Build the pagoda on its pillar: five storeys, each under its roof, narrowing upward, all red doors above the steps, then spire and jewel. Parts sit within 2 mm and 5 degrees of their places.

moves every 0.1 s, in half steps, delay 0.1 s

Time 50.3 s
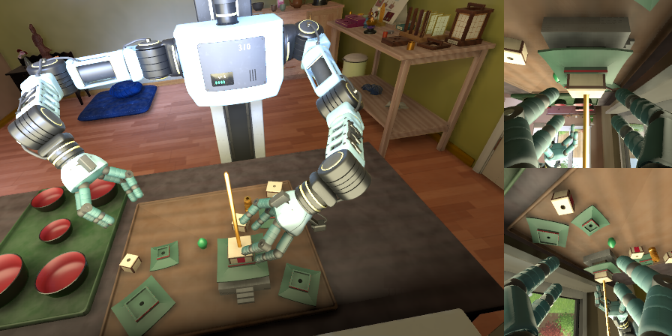C538 R421597350556578473544499590064t518460631i519540631m481540631r481460631e357551435 L496608335423563493509500400063t518539631i519460631m481462631r481538631e555577414

R505506491499504501500 L613476549503478494500e616528560
R508512480499506501500 L609478562502472491500e619524574
R511524461499510501500 L605478569504466490500
R516534444499514501500 L602478575505462488500
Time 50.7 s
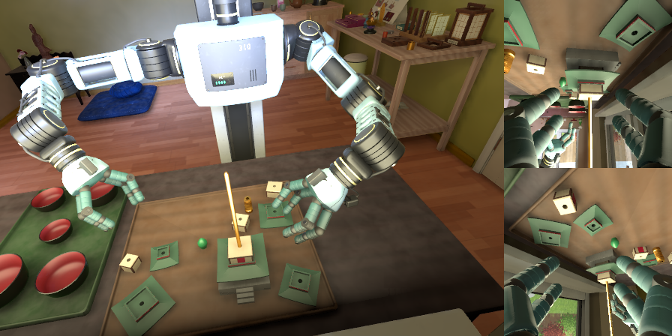C538 R421599347555579471547500588064t518460631i519540631m481540631r481460631e359551432 L515604344429567481525500403062t518539631i519460631m481461631r481538631e576582427

R519546428500518500500 L598478576505460488500
R525552417500522500500 L597480578506460487500
R526556410500524500500e548508424 L597480578508460488500
R526556410499524501500e553510427 L597480575508460488500
